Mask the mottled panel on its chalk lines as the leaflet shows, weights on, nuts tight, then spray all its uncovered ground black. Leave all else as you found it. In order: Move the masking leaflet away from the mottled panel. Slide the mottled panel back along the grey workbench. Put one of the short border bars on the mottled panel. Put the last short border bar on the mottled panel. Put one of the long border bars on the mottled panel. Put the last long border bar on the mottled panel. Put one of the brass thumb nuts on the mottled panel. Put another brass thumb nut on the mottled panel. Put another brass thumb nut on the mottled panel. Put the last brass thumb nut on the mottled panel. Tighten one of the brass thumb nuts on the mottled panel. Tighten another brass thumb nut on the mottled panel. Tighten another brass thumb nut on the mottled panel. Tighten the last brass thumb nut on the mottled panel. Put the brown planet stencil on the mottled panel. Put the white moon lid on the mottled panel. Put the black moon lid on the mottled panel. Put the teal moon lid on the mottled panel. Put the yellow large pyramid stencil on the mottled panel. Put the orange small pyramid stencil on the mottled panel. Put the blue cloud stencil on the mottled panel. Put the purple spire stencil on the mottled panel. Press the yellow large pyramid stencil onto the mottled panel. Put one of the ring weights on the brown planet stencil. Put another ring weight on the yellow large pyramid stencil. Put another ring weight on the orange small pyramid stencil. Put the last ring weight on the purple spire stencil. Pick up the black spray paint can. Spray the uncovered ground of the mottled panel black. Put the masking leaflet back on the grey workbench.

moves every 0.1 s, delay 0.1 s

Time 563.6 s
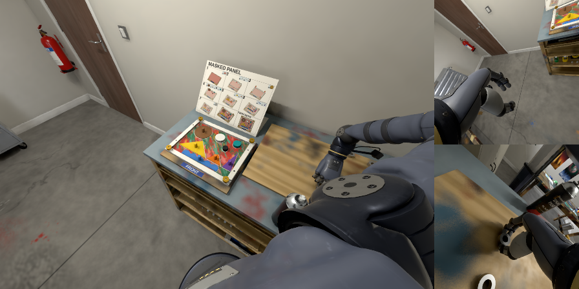C549 R605648326500600500448500415024t515526624i524566625m506566625r490541557l478542551e618541300 L353563240500600500518500402034t515478624i524428626m506429625r490460566l478461560e388541150 E470549

hold
hold
hold
hold
R500487500
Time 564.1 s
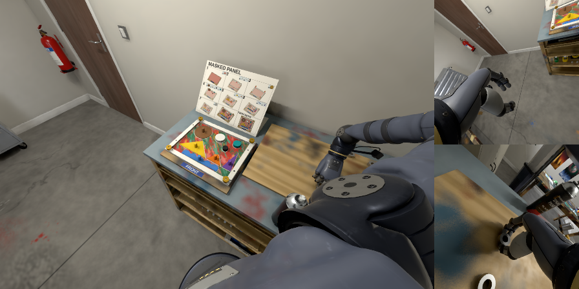C549 R605648327500600500448500415024t515526624i524566625m506566625r490543556l478542551e618541300 L353563240500600500518500402034t515478624i524428626m506429625r490460566l478461560e388541150 E470549

R499473501
R493460504500502500500
R484455509500505501500
R468464519500510500500
R453479529500514500500
